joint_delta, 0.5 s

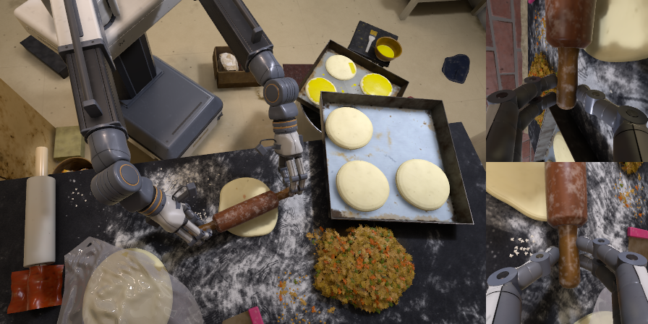R joints 35 92 168 32 -67 -17, 687 -465 62, 62 16 -77, 74 -44 51, 16, tips 0 -16 144, 12 18 146, -12 18 146. L joints -25 88 251 26 -34 -27, 814 -248 66, 63 -56 -54, -45 30 -84, 18, tips 0 18 145, 12 -18 146, -12 -17 146. Torso joints 567. Camera 770 -524 774, -13 34 -93, 82 57 9

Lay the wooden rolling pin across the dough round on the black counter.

R474497474471524538485t500520491i500481493m500481493 L526488493575487425485t500480491i500516494m500515494
